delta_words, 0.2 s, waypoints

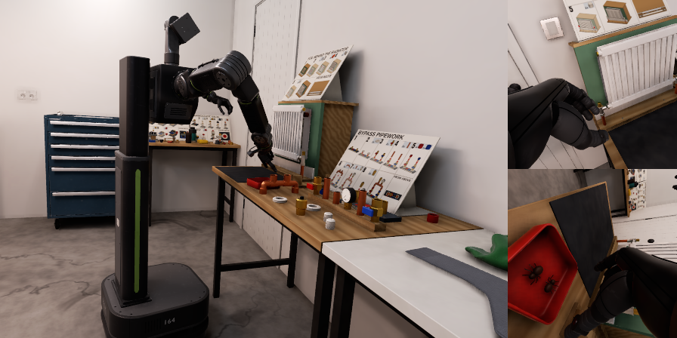R 85 216 1398, 54 82 20, -35 0 94, 60, tips 13 -10 103, 13 88 104, 5 37 62, -8 34 55, -18 33 50. L -154 -5 1917, 36 84 -40, -92 24 -32, 24, tips 13 -21 105, 18 -57 105, 3 -57 105, -11 -57 102, -23 -59 91. Base. Camera 1078, 1 16 99, 100 -7 0

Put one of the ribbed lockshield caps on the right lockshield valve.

R right 2 up 3 near 10 cw 1 close 7t500505501i500494501m500500500r500500500l500500500 L right 0 open 1t500500500i499500500r500500500l500500500 B500500500
